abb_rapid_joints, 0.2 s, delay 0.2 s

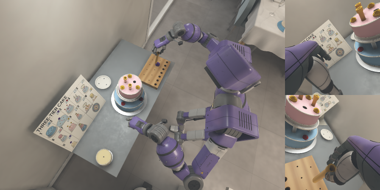R joints 31 61 9 123 68 -81 5, 439 -320 992, 0 -1 -100, 92 38 -1, 15, tips 15 30 124, 24 60 126, 6 60 125, -10 41 57. L joints 39 50 -9 129 48 -74 18, 476 221 974, 17 -6 -98, -92 35 -18, 70, tips 15 12 123, 15 -101 125, 6 -44 74, -10 -40 66. Torso joints 443. Base. Camera 455 477 1901, 2 -44 -90, -97 -22 8
T_ROB_R: MoveAbsJ [30.7,61.2,8.6,122.8,68.3,-80.9,4.5], vmax, fine, tool0;
T_ROB_R: g_MoveTo 15.4;
T_ROB_R: Set_thumb [15.3,29.5,124.1];
T_ROB_R: Set_index [23.7,59.8,125.6];
T_ROB_R: Set_middle [6.1,60.1,124.8];
T_ROB_R: Set_ring [-9.9,41.4,57.0];
T_ROB_L: MoveAbsJ [38.9,50.3,-9.0,129.1,47.8,-74.4,17.5], vmax, fine, tool0;
T_ROB_L: g_MoveTo 69.7;
T_ROB_L: Set_thumb [14.7,12.1,123.0];
T_ROB_L: Set_index [14.8,-101.4,125.0];
T_ROB_L: Set_middle [6.4,-43.7,74.0];
T_ROB_L: Set_ring [-9.9,-40.5,65.8];
Set_torso [443.0];
Set_base [0.0,0.0,0.0];

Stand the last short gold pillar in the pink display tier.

T_ROB_R: MoveAbsJ [62.7,53.0,-15.0,118.1,66.4,-91.0,10.5], vmax, fine, tool0;
T_ROB_R: g_MoveTo 0.3;
T_ROB_R: Set_thumb [16.4,48.5,118.0];
T_ROB_R: Set_index [22.5,49.4,121.5];
T_ROB_R: Set_middle [5.7,50.4,120.7];
T_ROB_R: Set_ring [-9.9,42.8,55.7];
T_ROB_L: MoveAbsJ [38.8,50.3,-8.9,129.1,47.9,-74.3,17.5], vmax, fine, tool0;
T_ROB_L: g_MoveTo 70.0;
T_ROB_L: Set_thumb [14.6,12.1,123.1];
T_ROB_L: Set_index [14.2,-105.5,123.4];
T_ROB_L: Set_middle [6.4,-43.7,73.6];
T_ROB_L: Set_ring [-9.9,-40.2,65.7];
